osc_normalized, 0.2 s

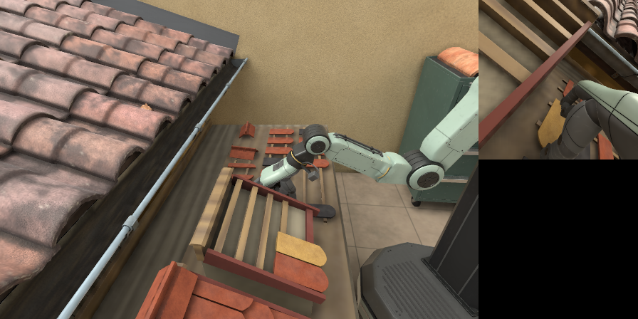R 684 -128 854, -2 0 -100, 94 -33 -2, 82, tips 19 -1 148, 27 50 77, 5 148 145, -13 45 71. Base. Camera 862 491 1468, -10 -83 -55, -98 18 -10

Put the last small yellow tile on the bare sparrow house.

[-0.005, 0.005, -0.059, 0.000, 0.000, -0.007, -0.42, 0.000, 0.000, 0.000, 0.000, 0.000, 0.000, 0.000, 0.000, 0.000, 0.000, 0.000, 0.000, 0.000, 0.000, 0.000]
